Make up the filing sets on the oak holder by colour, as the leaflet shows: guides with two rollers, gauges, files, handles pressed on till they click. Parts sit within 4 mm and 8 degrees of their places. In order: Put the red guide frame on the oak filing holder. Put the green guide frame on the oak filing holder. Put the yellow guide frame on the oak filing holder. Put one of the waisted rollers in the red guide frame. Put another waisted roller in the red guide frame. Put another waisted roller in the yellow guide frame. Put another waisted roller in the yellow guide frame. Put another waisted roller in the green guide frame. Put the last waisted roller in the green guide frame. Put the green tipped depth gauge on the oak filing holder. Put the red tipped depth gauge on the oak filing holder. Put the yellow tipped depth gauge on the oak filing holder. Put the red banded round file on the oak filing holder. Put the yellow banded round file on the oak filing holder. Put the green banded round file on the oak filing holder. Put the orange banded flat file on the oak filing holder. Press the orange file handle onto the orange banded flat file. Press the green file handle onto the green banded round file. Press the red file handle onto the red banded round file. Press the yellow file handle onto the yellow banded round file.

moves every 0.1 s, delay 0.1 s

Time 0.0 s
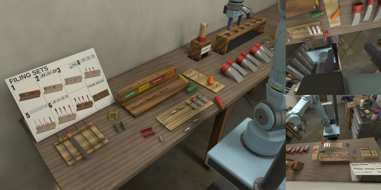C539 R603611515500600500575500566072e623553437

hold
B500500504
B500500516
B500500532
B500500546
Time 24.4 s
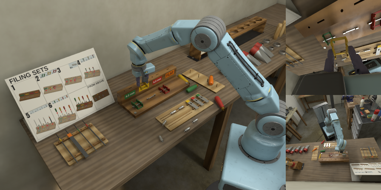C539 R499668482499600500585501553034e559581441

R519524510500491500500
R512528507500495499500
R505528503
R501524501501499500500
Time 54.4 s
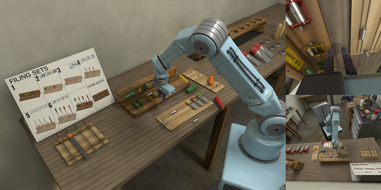C539 R525686478500600500563500423020e557579428

R528508472499501500500
R518510482
R509511491
R502508497
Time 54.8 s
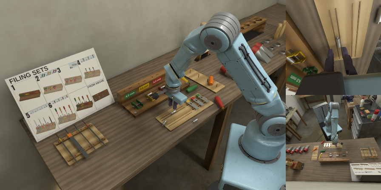C539 R536689466499600500562500422020e562573424

hold
R500500500
hold
hold
R500503500
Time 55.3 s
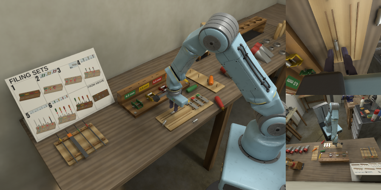C539 R537691465500600499562500422020e561574425

R500506500
R500511500
R501514499
R501511498
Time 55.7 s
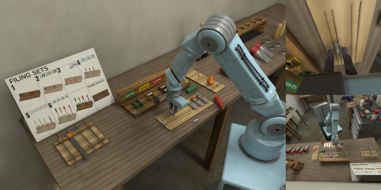C539 R537695465500600499562500422020e560575426

R502506498
hold
hold
hold
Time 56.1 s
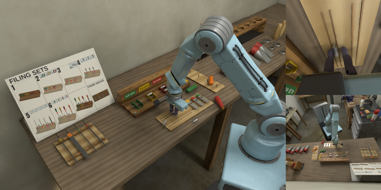C539 R537697465500600499562500422020e559577427

R500500500500500500480
hold
hold
hold
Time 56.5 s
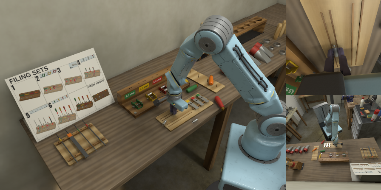C539 R537697465500600499562500422011e559577427

hold
hold
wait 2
R498490502
R494480506
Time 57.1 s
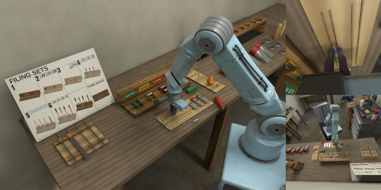C539 R537697465500600499562500422010e559577427

R485479514
R475482524500499500500
R468486532500498500500
R465489535500498500500
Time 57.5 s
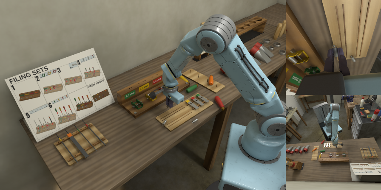C539 R531689471500600499563499422010e559576426

R465492536501498500500
R468495532
R477501523500499501500
R488508511
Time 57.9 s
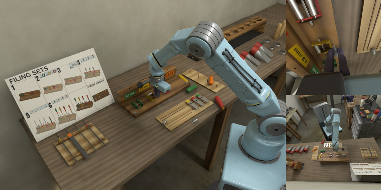C539 R516685485500600500565500424010e552584432

R496507504
hold
hold
hold
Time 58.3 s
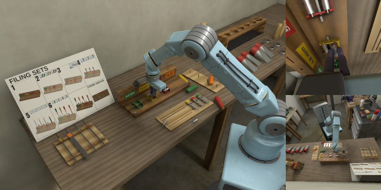C539 R513687488499600499565500424010e550587435

R500503499499500501500
R500506499497500503500
R500507500497500504500
R500505500498500503500
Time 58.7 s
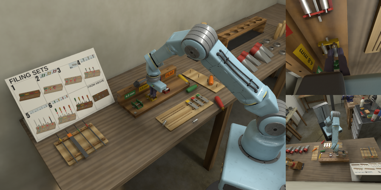C539 R513689488497600497565500424010e551588436

R501503500
hold
R501502500502500497500
R500502500504500494500
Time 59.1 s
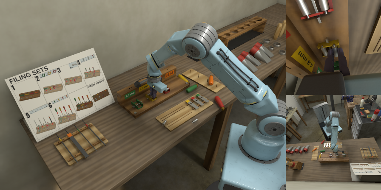C539 R513690488495600496565500424010e551588438

R499502500504500496500
hold
hold
hold
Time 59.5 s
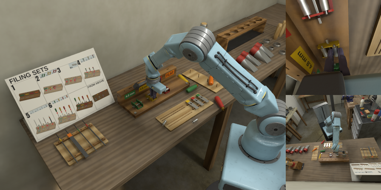C539 R513691488500600500565500424010e549589435

R500502499
R500504500
R500504500
R500502500
hold
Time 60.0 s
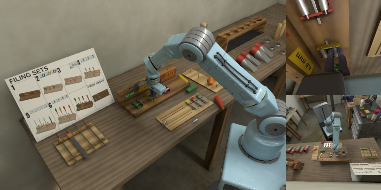C539 R513692488500600500565500424010e548590435

hold
R500501500500500499510
R500501500500500499506
R500500500500500500500
R500500500
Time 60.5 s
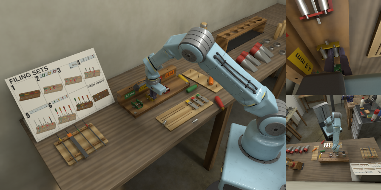C539 R513692488501600500565500424016e548590435

hold
R499500501
hold
R499500501
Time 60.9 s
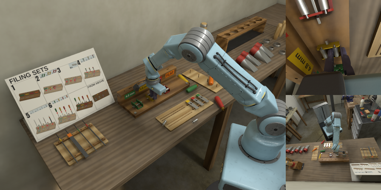C539 R513692488500600500565500424017e548590435

hold
hold
hold
R500496500
R500492499
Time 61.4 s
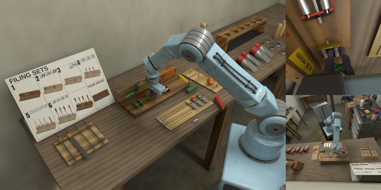C539 R513692489500600500565500424017e548590436

R501485495500499500500
R503481489500497500503
R506485477500495500500
R509494466500492500500
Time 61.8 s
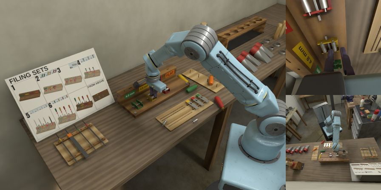C539 R513686486500600500567500426017e551586433

R511500458500490500500
R513503454499489500500
R513504452499489500500
R513504453500489500500
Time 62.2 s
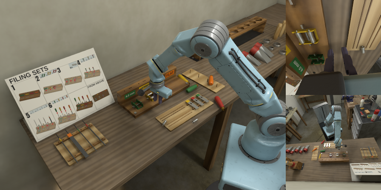C539 R518685469500600500576500436020e556579424

R512506455500490500500
R511508458499491500500
R507510473499494500500
R503511488500497500500
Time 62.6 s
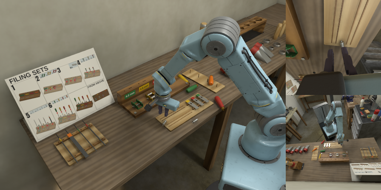C539 R524688450499600499585500448020e561573415

R501508496
hold
R500500500
hold
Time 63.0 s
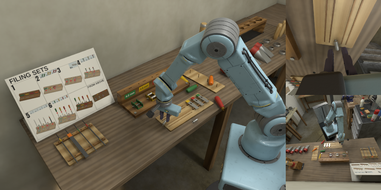C539 R525691446500600500587500450020e560574414

hold
R500503500
R500506500
R501511500
R502514500
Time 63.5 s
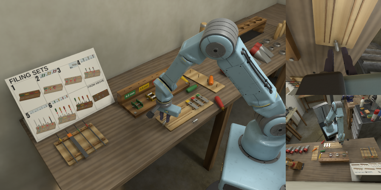C539 R524692446499600499587500450020e559575415

R502511499
R502506498
hold
hold
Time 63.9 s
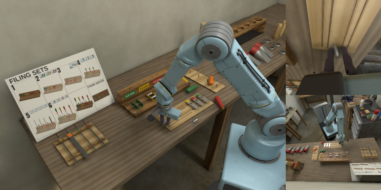C539 R525697446499600499587500450020e557577416

hold
R500500500500500500480
hold
hold
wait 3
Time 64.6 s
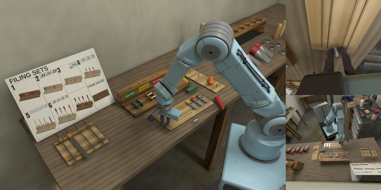C539 R525697446499600499587500450013e557577416

hold
hold
hold
hold
R498490502
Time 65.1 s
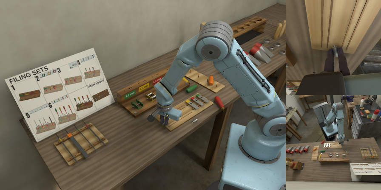C539 R525697446500600499587500450010e557577416

R494480506500502500500
R484479516500505500500
R472484525500507500500
R465489533500509500500
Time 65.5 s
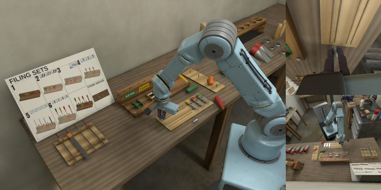C539 R520690451500600499584500446010e558575415

R462491536500511500500
R460493538500512500500
R460494537500511500500
R461494537501510500500
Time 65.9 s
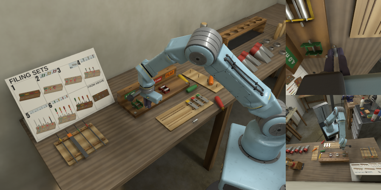C539 R503686466500600499574499433010e550584420

R465496533501510500500
R476503523500507501500
R487509512500503501500
R495508504
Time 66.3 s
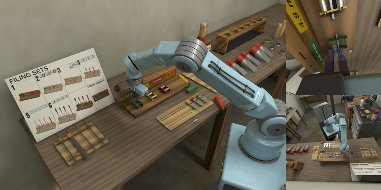C539 R491686478500600499565499424010e542595427

hold
hold
hold
R500503500498500502500
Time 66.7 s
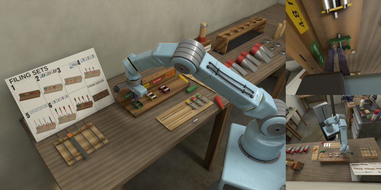C539 R490687478500600499565500424010e541597428

R500505500497500504500
R500506500497500504500
R500505499
R500503501499500501500
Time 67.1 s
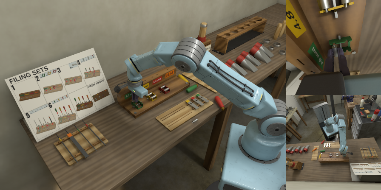C539 R490689478495600496565500424010e542597431

R501501501500500500500
R501502501502500497500
R500502500504500495500
R500502499504500496500
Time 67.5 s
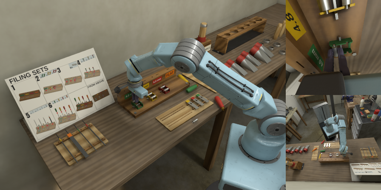C539 R490690479498600497565499424010e541598431

hold
R500500500
hold
hold
R500502500
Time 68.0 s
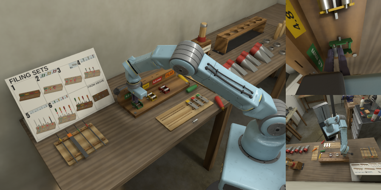C539 R490690479500600500565500424010e540599428

R500504500
R500504500
R500502500
R500501500
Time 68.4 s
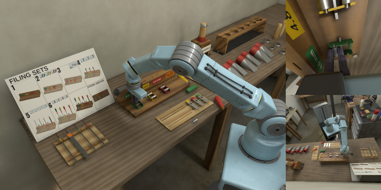C539 R490692479500600500565500424010e539600429

hold
hold
R500500500500500500510
R500500500500500500506
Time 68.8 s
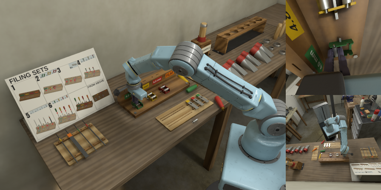C539 R490692479500600500565500424011e539600429

hold
hold
R500500501
R499500501
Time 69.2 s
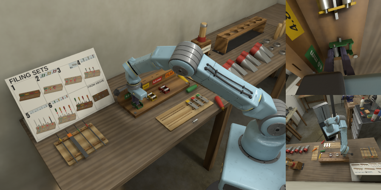C539 R490692479500600500565500424017e539600429

R499500501
hold
hold
R500497501
R501492500
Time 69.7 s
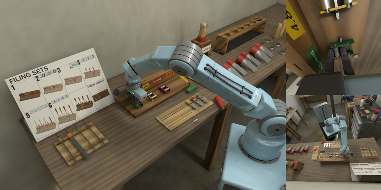C539 R490692479500600500565500424017e539600429

R505485498
R511481495500500500503
R523485491
R534493487
